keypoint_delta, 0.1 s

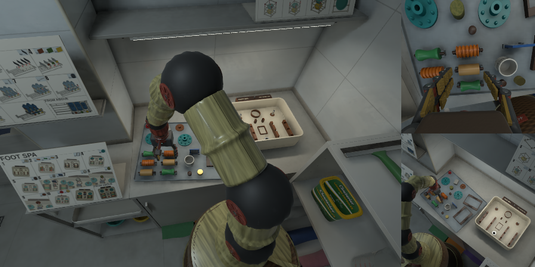R -167 825 471, 0 100 0, 100 0 -2, 72. Base. Camera 1738, 0 80 59, 100 0 0

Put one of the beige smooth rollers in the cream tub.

R494510506502500504502500495
